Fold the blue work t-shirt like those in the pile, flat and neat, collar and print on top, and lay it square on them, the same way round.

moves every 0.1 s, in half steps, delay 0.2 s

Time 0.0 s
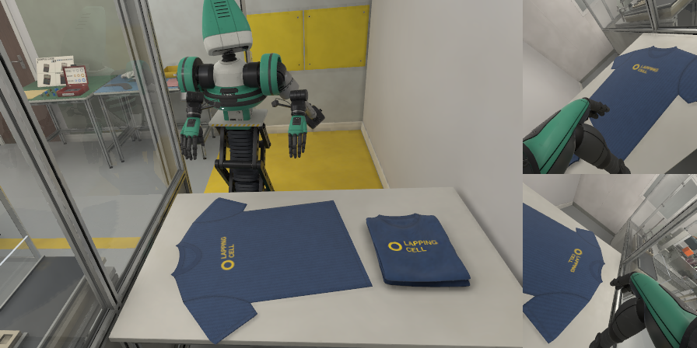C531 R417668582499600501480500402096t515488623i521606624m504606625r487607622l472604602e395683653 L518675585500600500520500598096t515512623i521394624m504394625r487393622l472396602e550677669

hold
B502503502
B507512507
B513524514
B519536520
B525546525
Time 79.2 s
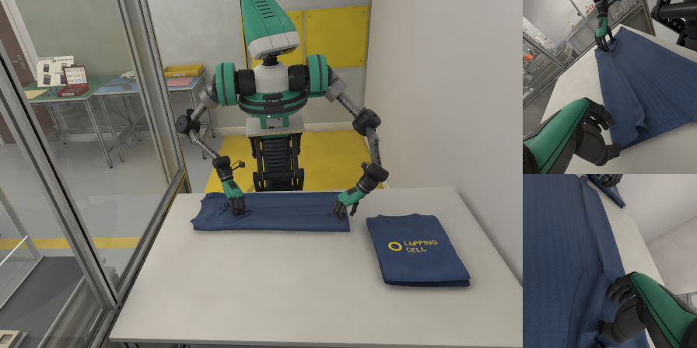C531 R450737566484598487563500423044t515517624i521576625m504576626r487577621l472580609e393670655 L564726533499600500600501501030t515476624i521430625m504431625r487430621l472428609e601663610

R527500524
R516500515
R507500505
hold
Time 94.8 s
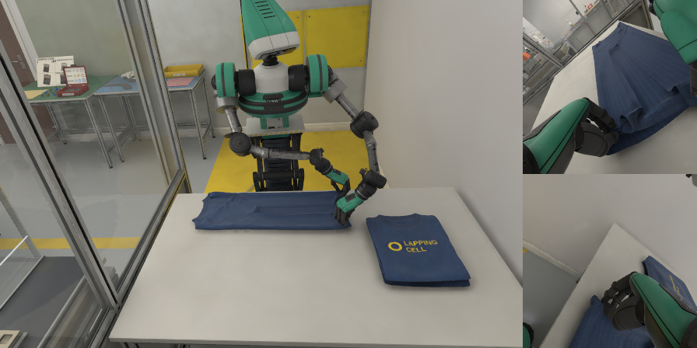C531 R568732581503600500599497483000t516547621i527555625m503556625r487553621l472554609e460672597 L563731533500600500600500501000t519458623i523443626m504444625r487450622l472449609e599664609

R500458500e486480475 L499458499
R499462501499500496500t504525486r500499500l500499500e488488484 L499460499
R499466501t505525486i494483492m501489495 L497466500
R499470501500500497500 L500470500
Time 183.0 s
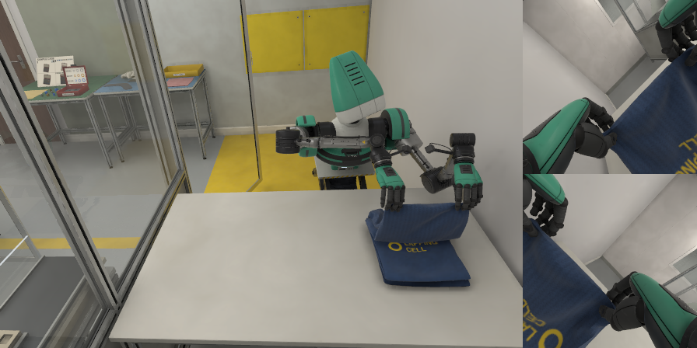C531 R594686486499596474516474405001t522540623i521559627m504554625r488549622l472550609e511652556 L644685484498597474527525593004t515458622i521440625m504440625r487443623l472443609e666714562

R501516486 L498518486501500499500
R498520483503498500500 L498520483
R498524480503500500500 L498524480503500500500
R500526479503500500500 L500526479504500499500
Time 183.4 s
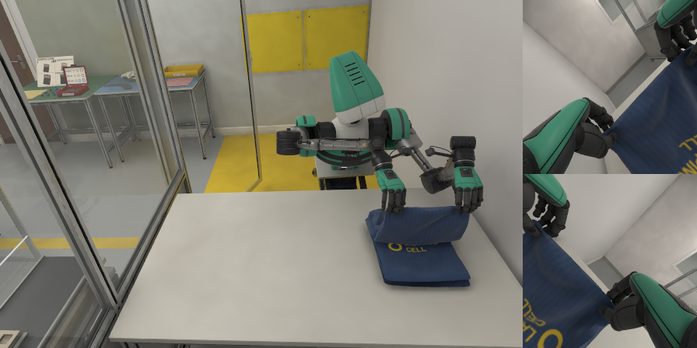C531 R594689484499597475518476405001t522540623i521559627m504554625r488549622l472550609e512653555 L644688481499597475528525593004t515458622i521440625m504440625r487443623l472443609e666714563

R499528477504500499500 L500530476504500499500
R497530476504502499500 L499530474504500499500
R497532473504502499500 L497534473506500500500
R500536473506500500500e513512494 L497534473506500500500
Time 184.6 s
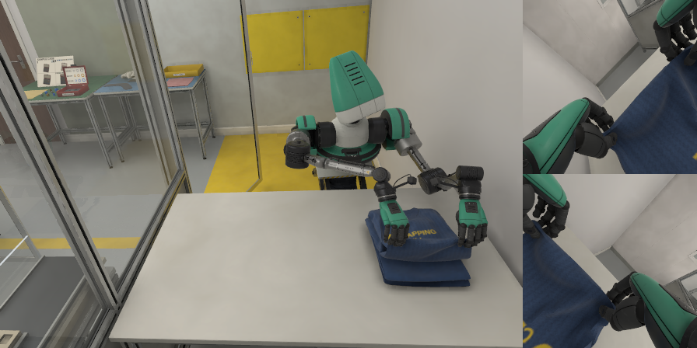C531 R593710468499599489517489402001t522540623i521559627m504554625r488548622l472550609e521665550 L643710465500599489528511595004t515459622i521440625m504440625r487443623l472443609e661713560

R499536477509500498500 L497536476507500499500
R497534479508500501500 L499534477507500499500
R498532480508500501500 L498532480507500499500
R500530482507500499500 L497530481508500501500
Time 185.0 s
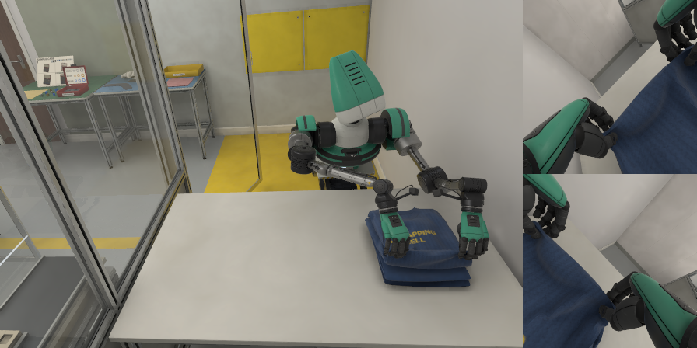C531 R592718463500600496517496401001t522540623i521559627m504554625r488548622l472550609e526670549 L643717460500600495529504596004t515459622i521440625m504440625r487444623l472443609e659710558

R500526482507500499500 L498526483507500499500
R498524483507502499500 L500522484507500499500
R499518487 L499520487
R499516493503500500500 L498516491503500500500
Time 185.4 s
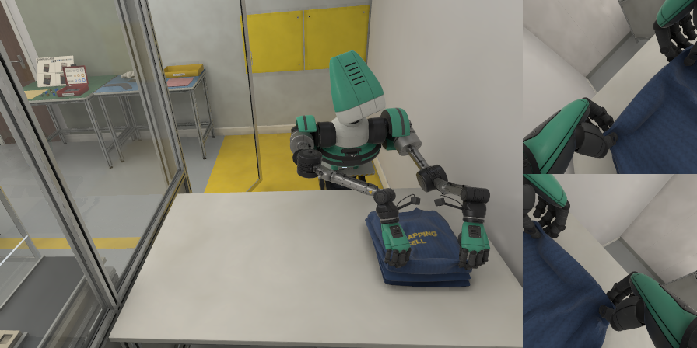C531 R592724460500600502516502401001t522540623i521559627m504554625r488548622l472550609e533674548 L642723456501600501529499596004t515459622i521440625m504440625r487444623l472443609e657705556

R499508496 L499510496
hold
R500500500
hold
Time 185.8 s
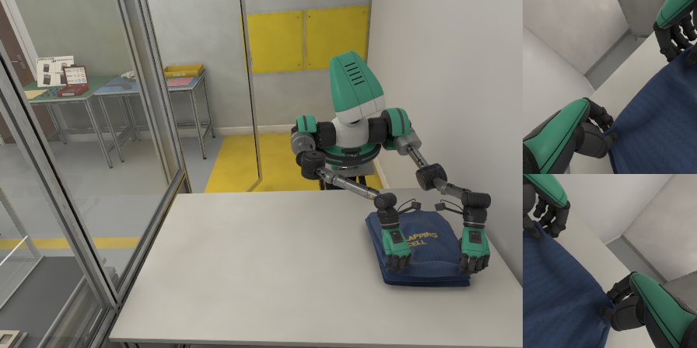C531 R592726459500600503516503401001t522540623i521559627m504554625r488548622l472550609e535676548 L642725455501600503529497596004t516459622i521440625m504440625r487444623l472443609e656704555

hold
hold
R501500499
hold
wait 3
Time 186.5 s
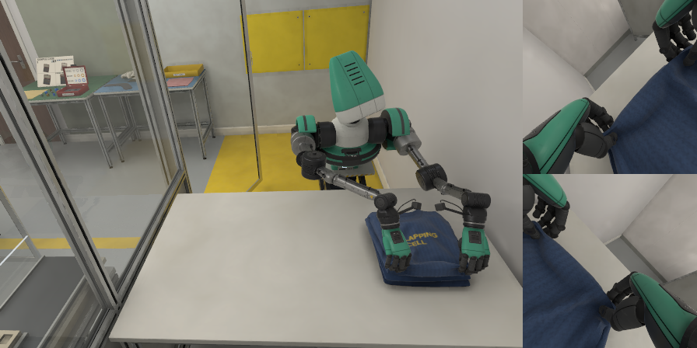C531 R592726459500600503516503401001t522540623i521559627m504554625r488548622l472550609e535676548 L642725455501600502529497596004t516459622i521440625m504440625r487444623l472443609e656704555

R500500497 L500500497
R499500496t495512495i499490496m500500499r499507501l498507501 L500500494t501491496i499506498m500501499r500496500l500494501
R500500494497500500500t493492500i500506499m500513500r499517501l498517501 L500500494497502500500t500510501i500493500m500491500r500488500l499486501
R498500494t493478501i500516499m500520500r500526500l500525500 L500502494t499523502i500484500m500486500r501484499l500481500
R498500494497500500500t494476501i500518499m500517500r501519499 L500500494497500500500t499525502i500483500m500484500l500488500
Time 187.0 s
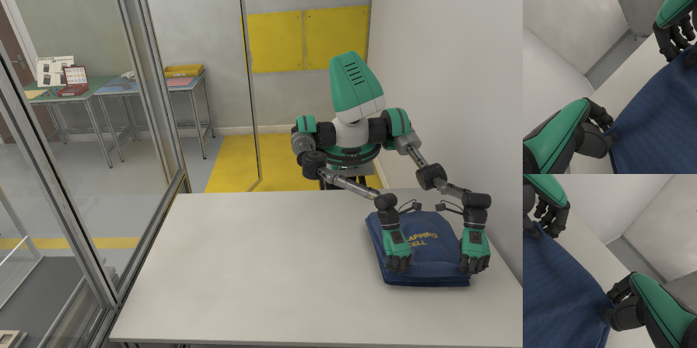C531 R592726458500600502516502401005t520539623i521560626m504559625r487556623l471558610e536676548 L642725454501600502529498596008t516460622i521438625m504437625r487439623l472437610e655704555

R499500496497500500500t497481500i500514499m500512500r501509499l501510499 L499498496497498500500m500490500r500490499l501490499
R502500496496500501500t499493500i500505500m500505500r500506499l501506499 L499498496496500501500t500507500i500497500m500496500r500494500
R502500496t500499500 L499500496496500501500t500501500
R499500496497500500500 L499500496
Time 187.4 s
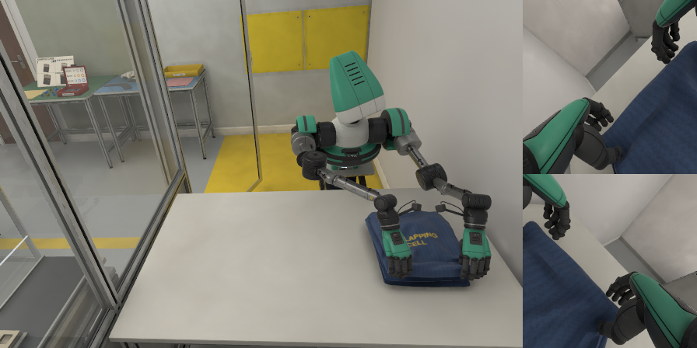C531 R592726457500600500516500401048t514515624i521578625m504577625r488575622l472577610e536676548 L642725453500600500529500596047t515484624i521422625m504422625r488424622l472421609e655704555

R499500496496500498500 L499500496497500500500r500499500
R499500496 L499498496497500500500
R500498494497500500500e504494502 L499500496497500500500
R500498494496500501500 L500500494496500501500
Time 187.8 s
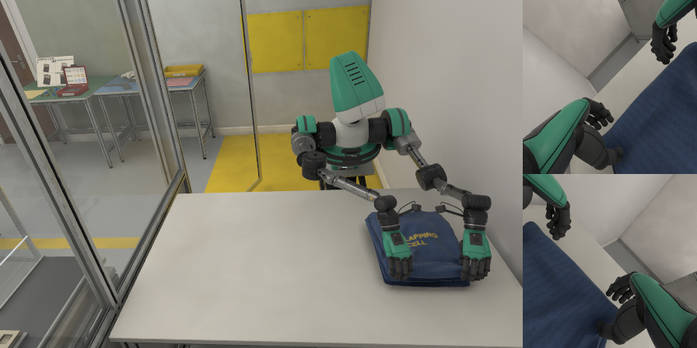C531 R592726456500600498516498401047t515516624i521578626m504577625r488578621l472580609e535676548 L642726452500600498529502596046t515484624i521423625m504422625r488422622l472420609e655704555

R499498496
R499500496497500500500 L500500497497500500500
R499500496497500500500 L499498496497500500500
R500500497 L499498496497500500500
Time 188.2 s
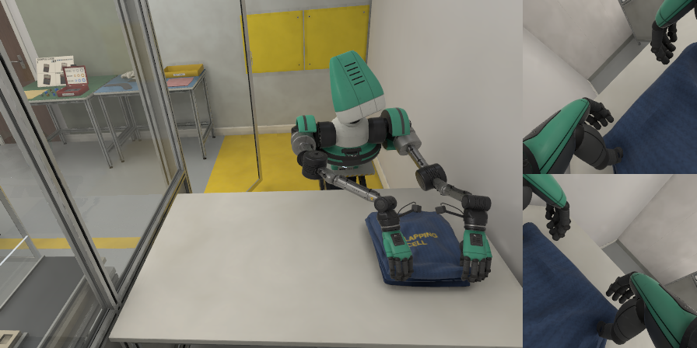C531 R592726454499600496516496401047t515516624i521578626m504577625r488578621l472580609e536676548 L642726451500600496529504596046t515484624i521423625m504422625r488422622l472420609e655704555

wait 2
Lt501500500
hold
R500498500
R500486500e503502503 L501488501t500499500e499488501
R501468501497500500500e508500509 L500470503e495466507
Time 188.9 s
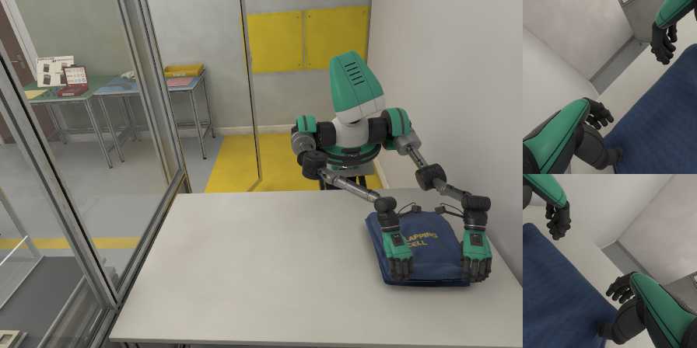C531 R592726454499600495516495401047t515516624i521578626m504577625r488578621l472580609e536676548 L642725450500600495529505595047t515484624i521423625m504422625r488422622l472420609e655704555

R500450503e517488517 L500450503497500500500e492440509
R498440504e530474522 L498440504e488424511
R500440503e538466525 L498440504e488420508
R500450500e540462524 L500450503e488424508
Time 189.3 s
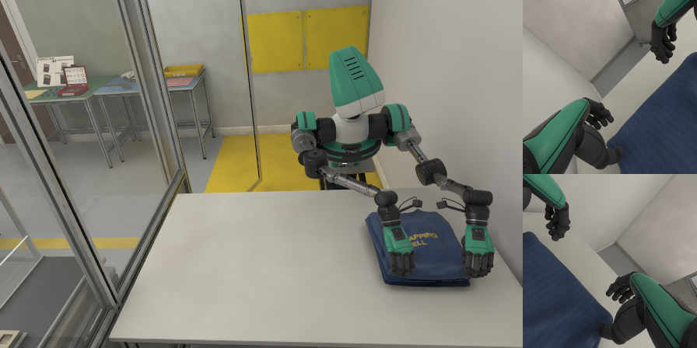C531 R592717454500600494516494402047t515516624i521578626m504577625r488578621l472580609e539673551 L642716450500600493529506595046t515483624i521423625m504422625r488422622l472420609e654694556

R500458497e542456524 L501460499e491428508
R500454500497500500500e534450523 L500462500e491430508
R502436506e521442521 L499458501e488422508
R499424508494500500500e512438519 L499458501e488418508
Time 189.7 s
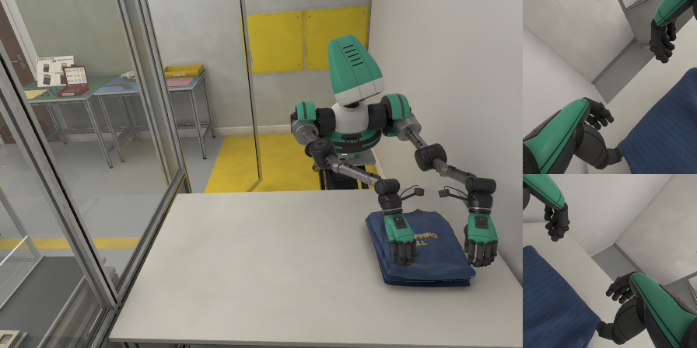C531 R592707454500600494516494402047t515516624i521578626m504577625r488578621l472580609e547664556 L642707450500600494529506595046t515483624i521423625m504422625r488422622l472420609e652678558

R499418508494500500500e506436516 L499458501e487408506
R498418507493500501500e503438516 L500458500e485402508
R500424506494500500500e506438516 L499452501e483378507
R500444506e513444518 L498454504497500500500e487396509
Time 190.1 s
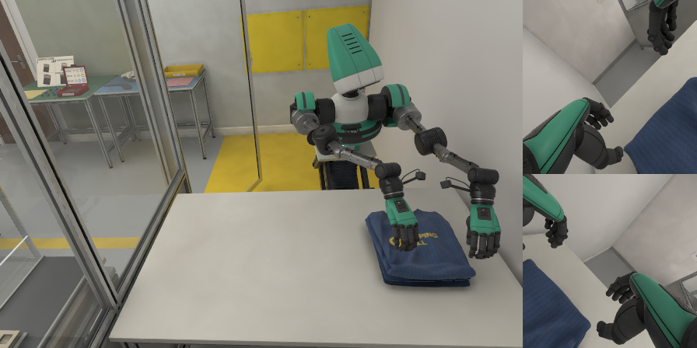C531 R592691455499599490516490402047t515516624i521578626m504577625r488578621l472580609e549651560 L642698451500600494529506595046t515483624i521423625m504422625r488422622l472420609e649660559

R500468503497502500500e511466512 L501468504e493444507
Re504490504
R501504499 Le497504497
hold
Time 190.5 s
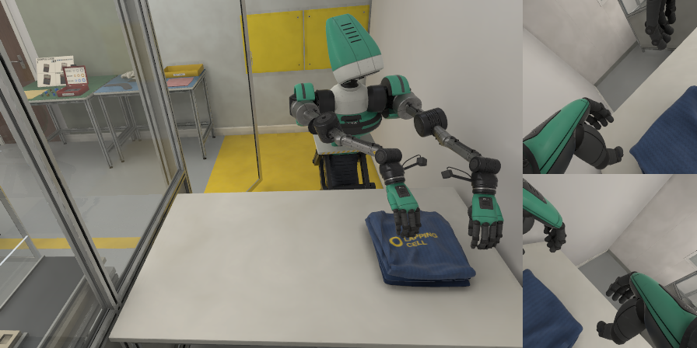C531 R592683456500599487516488402047t515516624i521578626m504577625r488578621l472580609e551643562 L642692452500600492529507595046t515483624i521423625m504422625r488422622l472420609e647646561

hold
L500496503
R500494503 Lt508496501i500494500m500498501
Lt534479496i501480499m500485503r499493501l500498500
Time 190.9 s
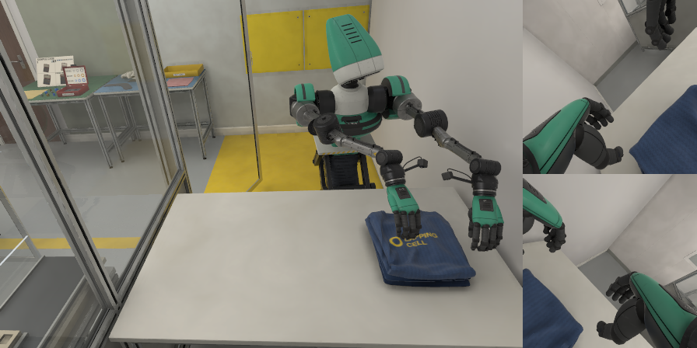C531 R592683456500599488516488402047t515516624i521578626m504577625r488578621l472580609e551644562 L642692451500600493529507595046t515483624i521423625m504422625r488422622l472420609e647646560

Lt551457482i504451487m500460500r498472499l496488498
Lt543440465i505446476m500444488r497453491l492476492
Lt509435455i504461476m500444475r496451481l491469485
Lt487452465i502482484m500466479r497468483l493474483
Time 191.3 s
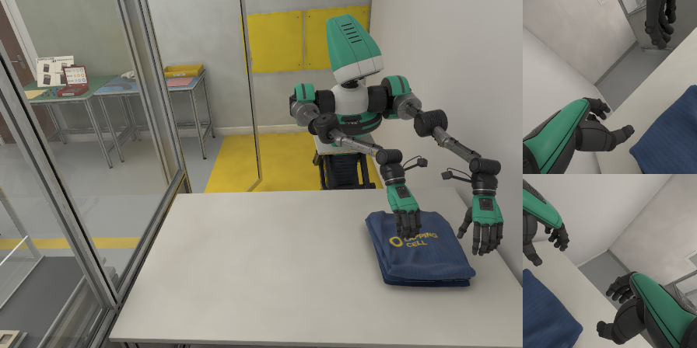C531 R592683456500599488516488402047t515516624i521578626m504577625r488578621l472580609e551644562 L642692451500600493529507595050t569443608i525376614m504382625r486393621l468407607e647646561

Lt485476483i501493492l496484487
Lt492492494m500496495r499491491
Lt496498500i500498498r500494493l498495494
Rt508504501i500506500m500502500
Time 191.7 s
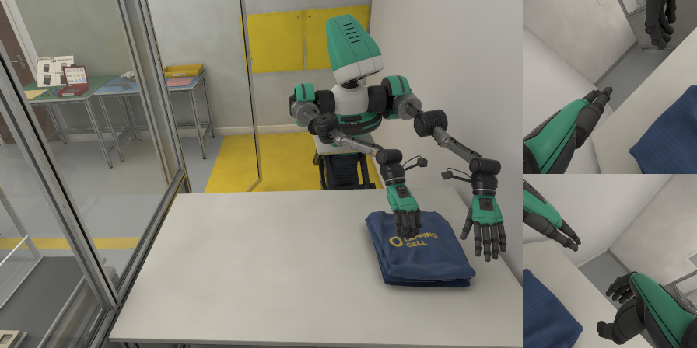C531 R592683456500599488516488402047t515516624i521578626m504577625r488578621l472580609e551644562 L642692451500600492529507595029t558397574i527358597m504348604r483360603l461381589e647646561

Rt534520497i501526497m500515503r499507501l500502500 Lr500498498
Rt551542484i503546487m500540500r498522501l496512498 Lt501501500l500499499
Rt544560466i505552475m501557488r496551489l492524492 Lt501500500
Rt512565456m501556475r496553479l490531485 Lt499500500
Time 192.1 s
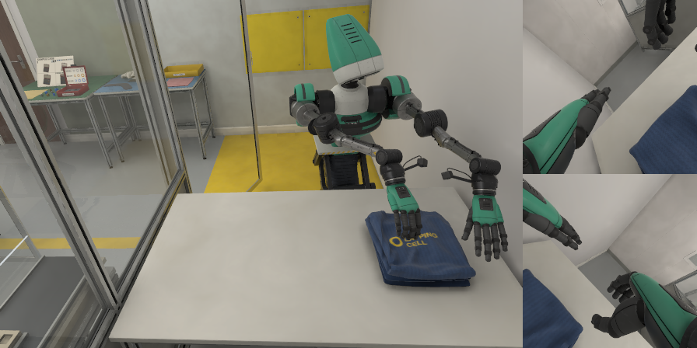C531 R592683456500599488516488402051t549534621i522605622m504596629r487588623l471584609e551644562 L642692451500600492529507595030t556396575i527356596m504347602r483355597l460377585e647646561

Rt490548465i502518485m501533479r497537478l493526483 Lt499499500
Ri501508492m500514488r499516487l496516487
Ri500504496m500505495r500507493
Rt494503499i500502498l498505494
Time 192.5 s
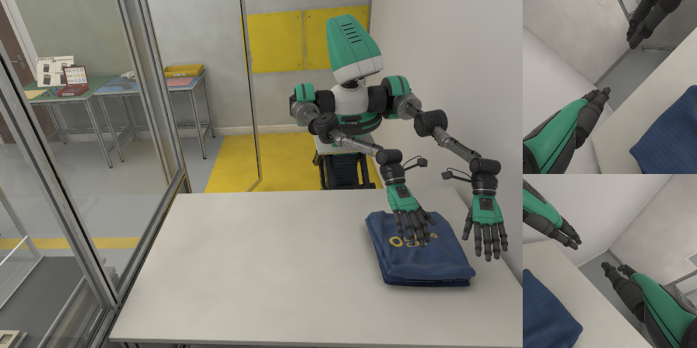C531 R592683456500599488516488402030t561601575i526641599m505651605r482642601l462618591e551644562 L642692451500600492529507595030t556396574i527356596m504347602r482355597l460377585e647646561

R500504506 L501504501e508542503
R499516511497500500500 L504512510497500500500e519600510
R499530517496500501500m500500499l500501499e434528486 L500526521494500500500e526626520
R499532520496500501500 L501526526493500501500e521606527
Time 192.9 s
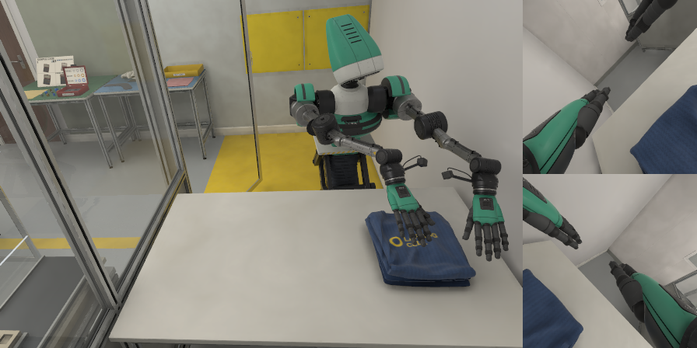C531 R592685457500599487516487402030t555604574i527643597m504654602r483645597l460623585e546647560 L642693452500600492529508595030t555396574i527356596m504347602r482355597l460377585e649655561

R501536526494500500500 L501528528493500501500
R501540526493500501500 L504532529491500502500
R501544526493500501500 L504534529490500501500e529568536
R500548524493500501500m500500501 L503540527490500501500e532562539
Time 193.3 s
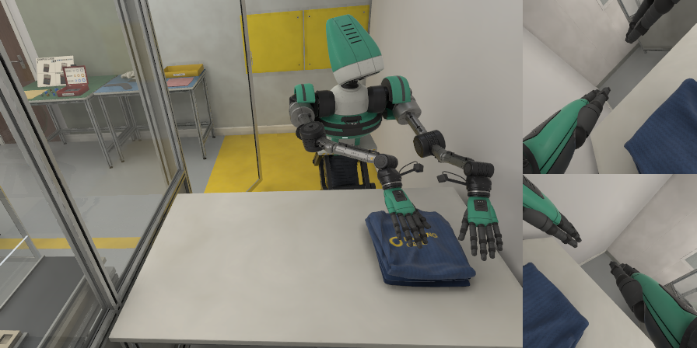C531 R592692461499598482516482403029t555604574i527643597m504654601r483645597l460623585e534652559 L642699457500599486529514595030t555396574i527356596m504347602r482355597l460377585e653675567

R500550524493500501500 L503542527490500501500
R500552524493500501500 L501544528491502502500
R501552523492500499500 L501542528490500501500
R501556523492500499500m500500499 L503544527490500501500
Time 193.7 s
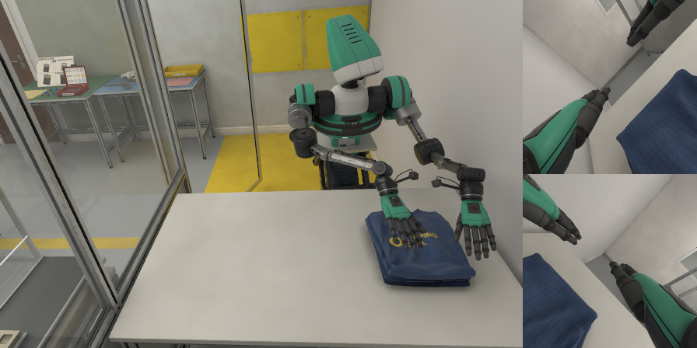C531 R592702466498597477516477404030t555604574i527643597m504654602r483645597l460623585e527658560 L643707462499598478529521593030t555396574i527356596m504347602r482355597l460377585e658687575

R500556521492500499500 L501546523489500502500
R502556520490500501500m500500499 L502548520489500502500
R500556516490500501500 L503548519489500499500
R500556516491500502500 L502546517489500499500
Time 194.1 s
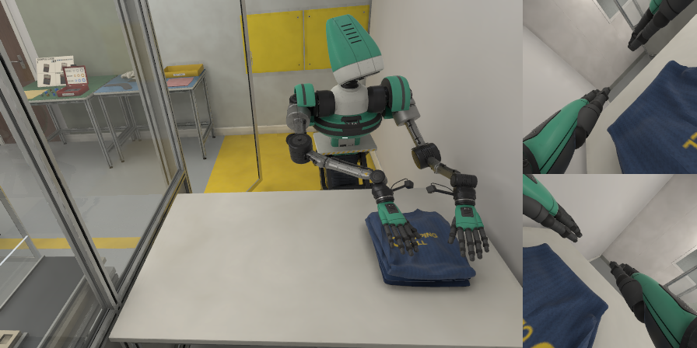C531 R593713470498595470516471406029t555604574i527643597m504653601r483645597l460623585e524665562 L643717467498596471529529591030t555396574i527356596m504347602r482355597l460377585e660697584

R499554514493500501500 L502546514490500501500
R501552513492500499500 L501546513490500501500
R501550510492500499500 L501544510490500501500
R502550509493500501500 L501542507492500499500
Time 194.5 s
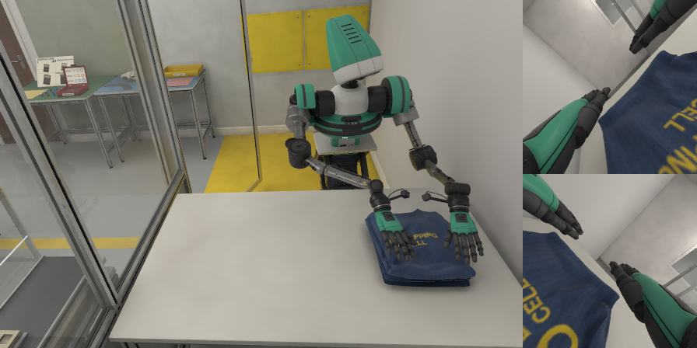C531 R593724473498593464516465408029t555604574i527643597m504653601r483645597l460623585e523672564 L643726469498593463529536589030t555396574i527356596m504347602r482355597l460377585e660703590

R501546507493500501500 L501538507494502500500
R500542506492500499500 L500536506494502500500
R498536504493500501500 L501534504494500500500
R500532503493500501500 L500528503496500501500
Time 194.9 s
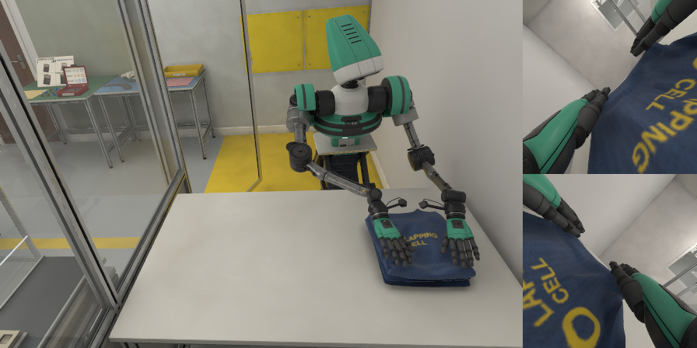C531 R593734474498591459517460410029t555604574i527643597m504653601r483645597l460623585e524677566 L643734471497591459530540587030t555396574i527356596m504347602r482355597l460377585e660705594

R500520503e507506502 L500518503496500501500
R500510503
hold
hold
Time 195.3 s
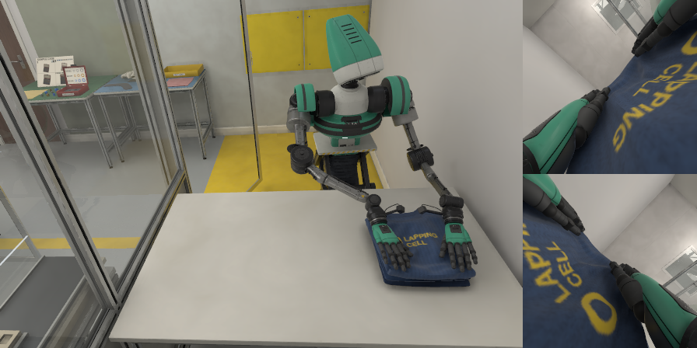C531 R593739475497590457517458411029t555604574i527643597m504653601r483645597l460623585e525680567 L643738471497590456529543586030t555396574i527356596m504347602r482355597l460377585e660706595

hold
R500504500 L500504500
R500508500 L500508500
R500512500 L500512500
R500514500 L500514500
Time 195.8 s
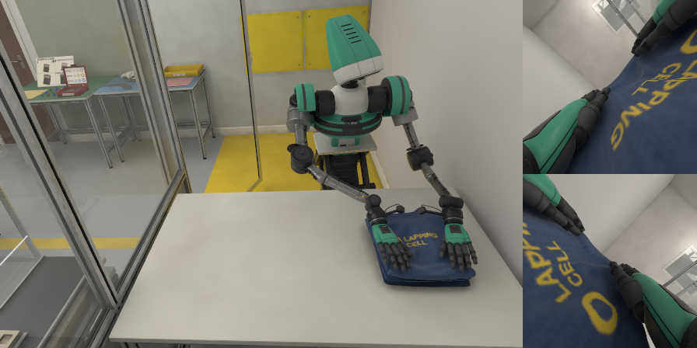C531 R593740475497590457517458411029t555604574i527643597m504653601r483645597l460623585e526680567 L643739471497590456529543586030t555396574i527356596m504347602r482355597l460377585e660706596

R500514500 L500514500
R500512500 L500512500
hold
hold
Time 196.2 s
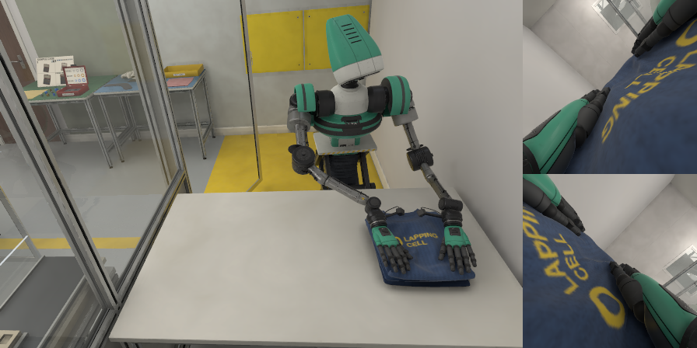C531 R593742475497590457517458411029t555604574i526643597m504653601r483645597l460623585e527681568 L643742471497590456529543585030t555396574i527356596m504347602r482355597l460377585e660706596

hold
Li500501501
hold
L500502500
hold
L500502500
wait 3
Li501500501
hold
hold
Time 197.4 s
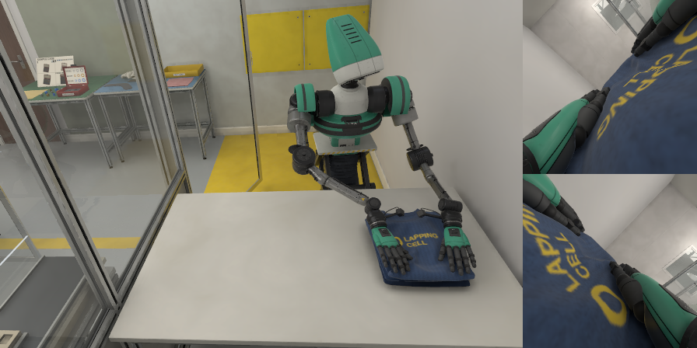C531 R593743475497590457517458411029t555604574i526643597m504653601r483645597l460623585e527681568 L643742471497590456529543585029t555396574i527356597m504347602r482355597l460377585e660706596

Lt500501501
Li500501500
hold
Li500500499
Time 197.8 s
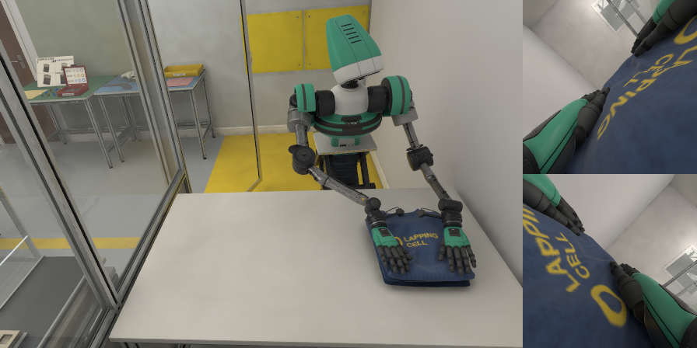C531 R593743475497590457517458411029t555604574i526643597m504653601r483645597l460623585e527681568 L643742471497590456529543585030t555396574i527356597m504347602r482355597l460377585e660706596

Li500501499
Li500500499
Li500500498
Lt501500500i500500497
R500502500 L500504500i500496492
R500506500 L500508500t500499499i500496491
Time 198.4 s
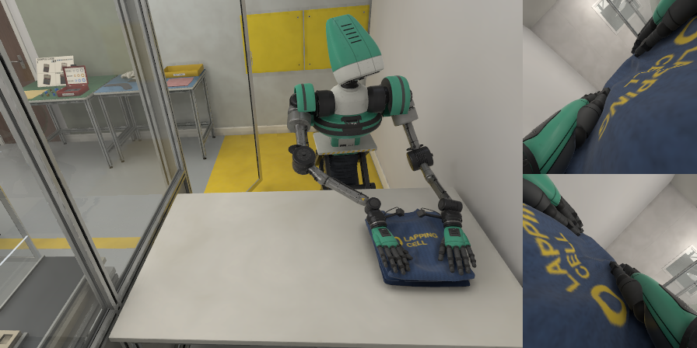C531 R593743475497590457517458411029t555604574i526643597m504653601r483645597l460623585e527681568 L643742471497590456529543585029t556397575i527358599m504347602r482355597l460377585e660706596

R500510500 L500510500i500497494
R500512500 L500512500i500500501
R500510500 Lt501501500i500501504
Rm500500501 Lt501501501i500502505
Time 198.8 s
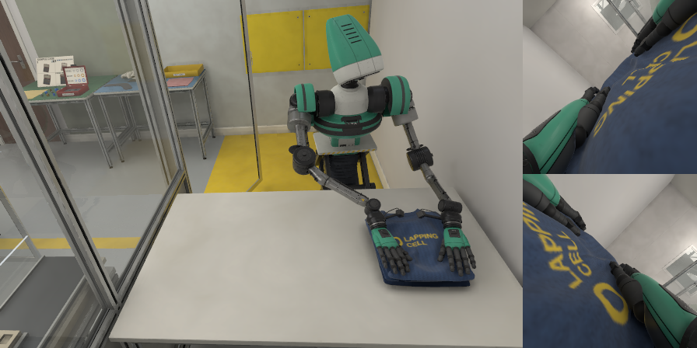C531 R593744475497590456517458411029t555604574i526643597m504653601r483645597l460623585e528682568 L643744471497590456529543585030t556396573i527354591m504347602r482355597l460377585e660706596

R500502500 Lt500501501i500503505r500501501
hold
Ri501500501 Lt499501502i500502504
hold
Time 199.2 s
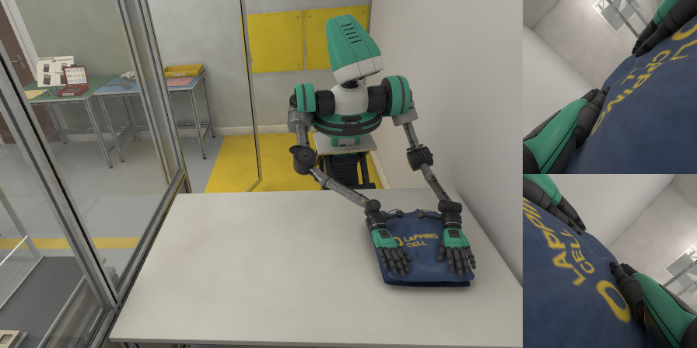C531 R593745475497590456517457411030t555604574i526644596m504654602r483645597l460623585e528682568 L643744471496589456529544585030t556396573i527356596m504347602r482355597l460377585e660706596

hold
Ri500500499
hold
R500504500t501500500i500501498
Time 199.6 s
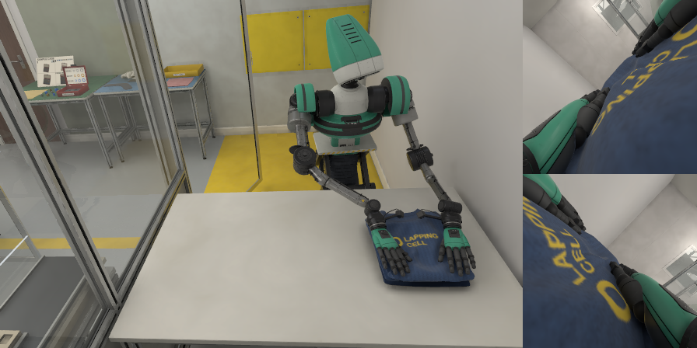C531 R593745475497590457517458411030t555604574i527644597m504654602r483645597l460623585e528682568 L643744471496589455529544585030t555396574i527356597m504347602r482355597l460377585e660706596

R500508500i500501498 Li500502501
hold
Ri500501497 Li499502502
R499504499t501500500i500501497
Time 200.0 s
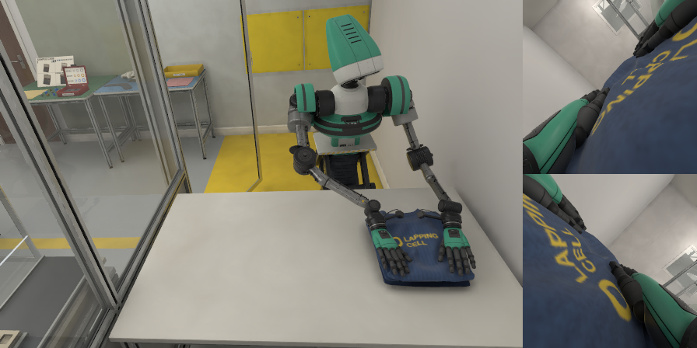C531 R593745475497590456517457411029t556604574i527643598m504654602r483645597l460623585e528682569 L643744471496589455529544585030t555396574i527356596m504347602r482355597l460377585e660706596

Ri501501497
Rt502499500i501501496 Lt501500501
Ri501503494 Li500502502
Rt500500501i500503493r499499501
Ri500501497 L503508500t501501501
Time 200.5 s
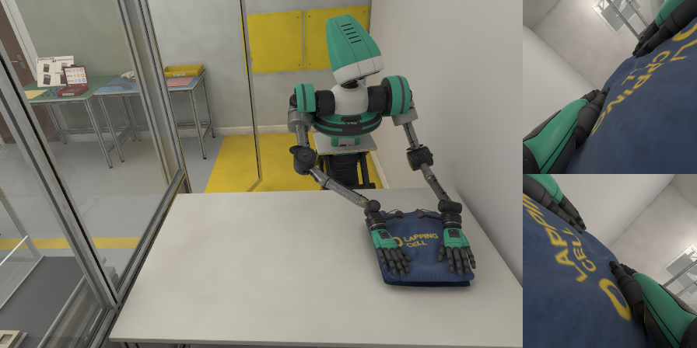C531 R593745475497590456517457411030t556604574i527644596m505654602r483645597l460623585e528682569 L643744471496589455529544585030t556396574i527356597m504347602r482355597l460377585e660706596

Ri500499502m500499500 Lt500501501
Rt501499501i500498504
Rt500499501i500498504
Ri499498504
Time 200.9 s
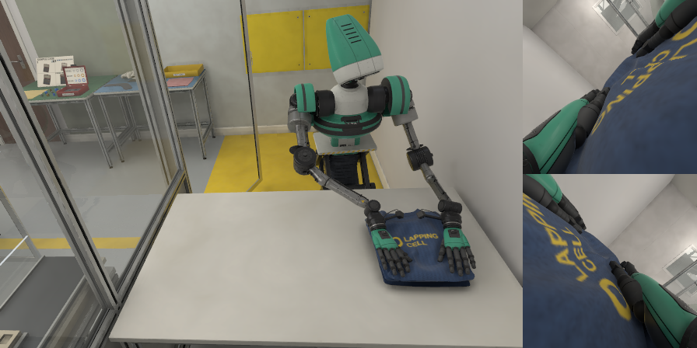C531 R593746475497590456517457411030t556604574i527645593m504653602r482645597l460623585e528682569 L643744471496589455529544585030t556396574i527357597m504347602r482355597l460377585e660706596

hold
Rt500500501 Li499502503
Lr501500501
hold
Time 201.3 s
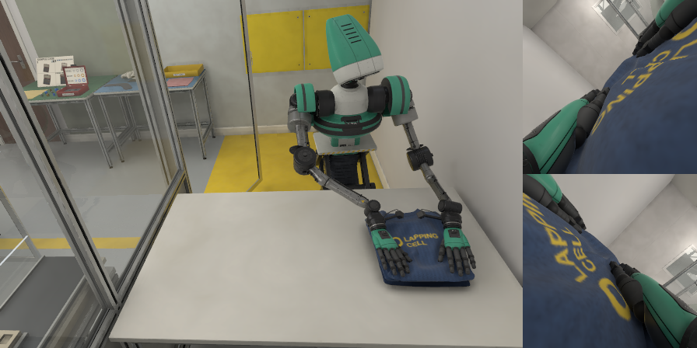C531 R593745475497590456517457411030t556604574i527644596m504653602r482645597l460623585e528682569 L643744471496589455529544585030t555396574i527356597m504347602r482355597l460377585e660706595

Rr501500500
Ri500499502 Lr500501501
hold
Rr500500501 Lt499500501
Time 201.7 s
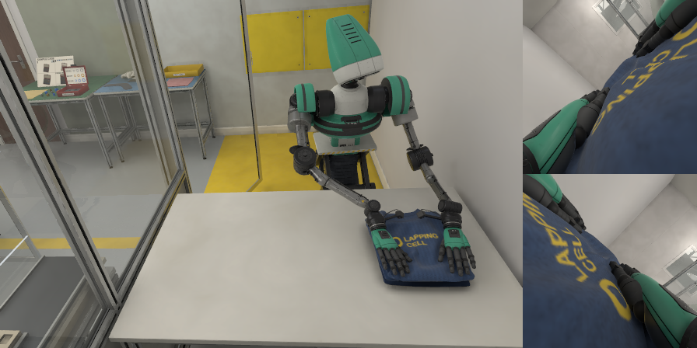C531 R593745475497590456517457411029t556604574i527644596m505653602r483645597l460623585e528682569 L643744471496589455529544585030t555396574i527357597m504347602r483355598l460377585e660706596

Ri500499500 Li500502502
R499494499i500500499 Lt498500500r500501500
R499476499i500499500r500500499
R499460499r500501498 Lt498500501
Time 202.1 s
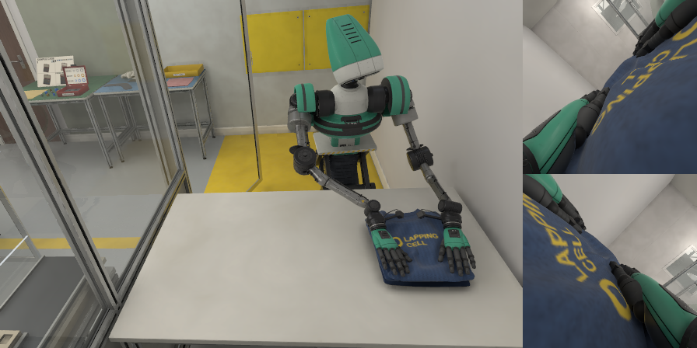C531 R593745475497590456517457411029t556604574i527644596m505653602r483645597l460623585e528682568 L643744471496589455529544585030t555396574i527357597m504347602r483355598l460377585e660706596

R501452499 Lt498500501i499502502
R501456504i500501500r500501498e481478490 Lt497499501r499500500
R502462514t500500499 Lt498500501
R501470534
